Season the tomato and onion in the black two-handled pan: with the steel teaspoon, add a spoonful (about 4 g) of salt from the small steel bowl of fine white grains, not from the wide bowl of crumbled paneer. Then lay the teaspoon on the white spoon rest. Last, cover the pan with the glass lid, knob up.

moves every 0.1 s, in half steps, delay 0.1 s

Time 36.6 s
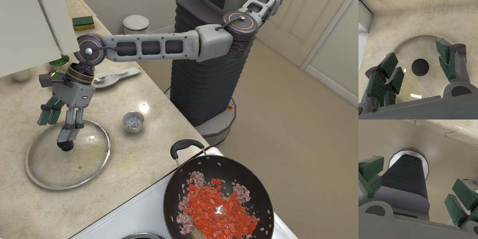C552 R489576482500600500441500581112e445540571 L432625336459572444419500559070e553585399

hold
L502498504
hold
L501502501
L504508498
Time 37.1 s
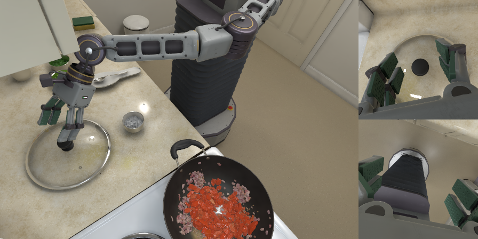C552 R489576482500600500441500581112e445540571 L432625336459572444419500558070e553585399

L505520494500500500496
L505532491
L503538491
L500536494
L500530497
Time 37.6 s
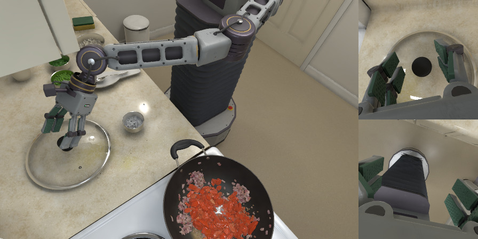C552 R489576482500600500441500581112e445540571 L432632334459572444419500558066e552588399

L500520500
L501508501
hold
hold
L502496504500500500460
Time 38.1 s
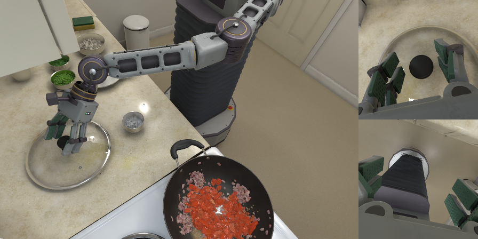C552 R489576482500600500441500581112e445540571 L432637333459572444419500558066e551590400

L501496501500500500460
L501496501500500500460
L503496503500500500460
L504496504500500500460
hold
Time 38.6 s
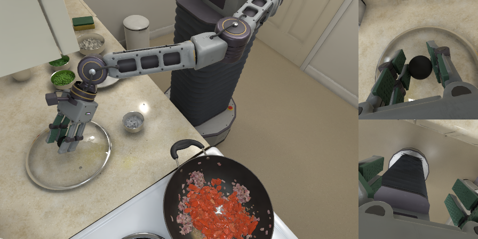C552 R489576483500600500441500581112e445540571 L432637333459572444419500558041e551590401

hold
hold
L506488503
L511478500
L518454495
L527434495499498501500
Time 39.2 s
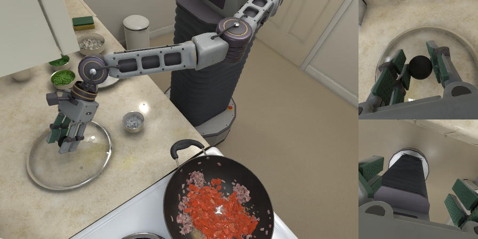C552 R489576482500600500441500581112e445540571 L433637332460572444419500558040e552590400

L537418493
L545416490
Re497504494 L555422483500498500500e536470482
L566428477500496500500e546474480
L580440474500494500500e557478477
